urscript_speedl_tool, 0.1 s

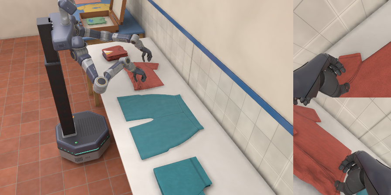R -43 1157 1710, 3 100 1, 93 -3 36, 29, tips 15 25 124, 21 69 125, 4 69 125, -13 69 122, -27 71 110. L 16 1157 2028, -5 100 -2, -95 -5 -32, 28, tips 15 -25 124, 21 -69 125, 4 -69 126, -13 -69 122, -28 -71 110. Base. Camera 1226, 1 62 79, 100 -1 0

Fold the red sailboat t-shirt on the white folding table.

speedl(in_tool([0.000, -0.006, -0.003, 0.00, 0.00, 0.00]), a=5) # right
rq_move(178) # right
set_thumb([0.000, 0.000, 0.000]) # right
set_index([0.000, 0.000, 0.000]) # right
set_middle([0.000, 0.000, 0.000]) # right
set_ring([0.000, 0.000, 0.000]) # right
set_little([0.000, 0.000, 0.000]) # right
speedl(in_tool([-0.002, 0.004, -0.005, 0.00, 0.00, 0.00]), a=5) # left
rq_move(180) # left
set_thumb([0.000, 0.000, 0.000]) # left
set_index([0.000, 0.000, 0.000]) # left
set_middle([0.000, 0.000, 0.000]) # left
set_ring([0.000, 0.000, 0.000]) # left
set_little([0.000, 0.000, 0.000]) # left
set_base([0.021, 0.000, 0.00])
